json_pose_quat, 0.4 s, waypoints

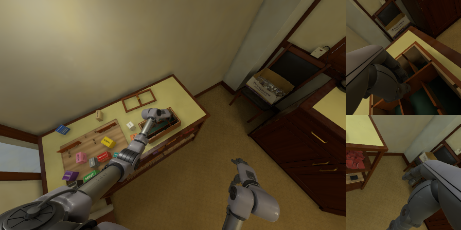R 350 -270 1103, 0 0 -100, 100 0 0, 96, tips 15 -12 123, 26 105 124, 5 106 125, -16 106 122, -40 102 103. L 594 205 926, 8 -6 -100, -74 67 -10, 0, tips 15 -41 123, 21 -54 125, 5 -53 125, -12 -43 56, -28 -41 51. Base. Camera 221 22 1783, 44 16 -88, 34 -94 0
{"right": {"position": [0.350, -0.270, 1.103], "rotation": [0.001, -0.707, -0.707, 0.000], "gripper": 0.096, "thumb": [0.015, -0.012, 0.123], "index": [0.026, 0.105, 0.124], "middle": [0.005, 0.106, 0.125], "ring": [-0.016, 0.106, 0.122], "little": [-0.040, 0.102, 0.103]}, "left": {"position": [0.594, 0.205, 0.926], "rotation": [0.024, -0.406, 0.912, -0.042], "gripper": 0.000, "thumb": [0.015, -0.041, 0.123], "index": [0.021, -0.054, 0.125], "middle": [0.005, -0.053, 0.125], "ring": [-0.012, -0.043, 0.056], "little": [-0.028, -0.041, 0.051]}, "base": [0.000, 0.000, 0.000]}

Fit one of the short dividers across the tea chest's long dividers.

{"right": {"rotation": [0.000, -0.708, -0.706, 0.001]}, "left": {"position": [0.594, 0.205, 0.923], "rotation": [0.025, -0.406, 0.912, -0.042], "thumb": [0.020, -0.075, 0.104], "index": [0.019, -0.033, 0.114], "middle": [0.005, -0.034, 0.114]}}
